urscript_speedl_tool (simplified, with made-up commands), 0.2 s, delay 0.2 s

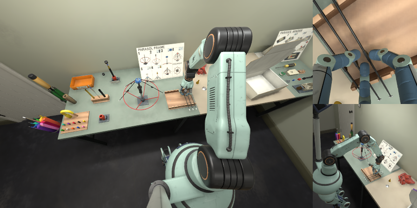R 237 730 477, 4 98 -18, -65 16 75, 18, tips 0 -17 147, 14 8 146, -15 8 146. Base. Camera 774, 0 89 46, 100 0 0

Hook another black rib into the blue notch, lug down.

speedl(in_tool([0.000, 0.000, 0.000, 0.00, 0.00, 0.00]), a=5)
rq_move(224)
set_thumb([0.000, 0.000, 0.000])
set_index([0.000, 0.000, 0.000])
set_middle([0.000, 0.000, 0.000])
set_base([0.000, 0.000, 0.00])
